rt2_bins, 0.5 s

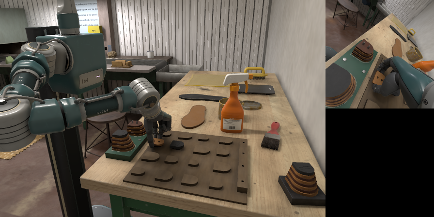R 422 -57 924, 0 0 -100, -13 99 0, 40, tips 15 19 125, 23 74 125, 6 74 125, -10 40 66, -21 39 59. Camera 781 -703 1314, -42 84 -35, 90 44 -3

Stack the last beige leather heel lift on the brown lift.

0 128 128 153 128 128 128 195 129 134 127 128 123 127 128 124 128 128 128 124 129 129 125
